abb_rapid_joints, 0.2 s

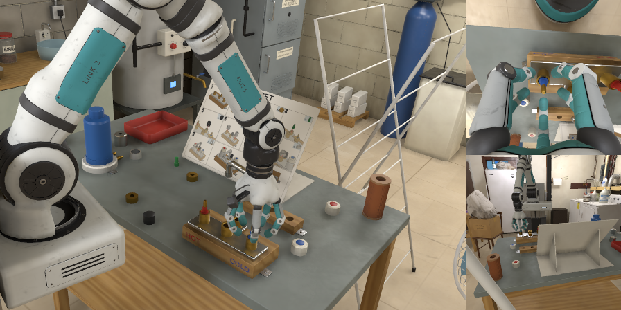R joints 8 26 119 0 34 -61, 509 -60 957, 0 0 -100, 61 79 0, 55, tips 0 -35 146, 34 -11 147, 21 29 147, -20 28 147, -33 -11 147. Torso joints 756. Base. Camera -124 -728 1609, 57 69 -45, 79 -61 6
MoveAbsJ [7.9,26.4,119.3,0.4,34.3,-60.6], vmax, fine, tool0;
g_MoveTo 54.5;
Set_thumb [0.0,-35.2,146.5];
Set_index [33.6,-10.9,146.6];
Set_middle [20.9,28.8,146.6];
Set_ring [-20.4,28.4,146.8];
Set_little [-33.4,-11.0,146.5];
Set_torso [756.2];
Set_base [0.0,0.0,0.0];

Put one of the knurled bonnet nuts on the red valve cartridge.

MoveAbsJ [7.7,22.1,121.6,0.5,33.5,-60.4], vmax, fine, tool0;
g_MoveTo 54.7;
Set_thumb [0.0,-34.8,146.6];
Set_index [33.0,-10.9,146.7];
Set_middle [21.1,28.9,146.5];
Set_ring [-19.8,28.1,146.9];
Set_little [-33.5,-11.1,146.5];
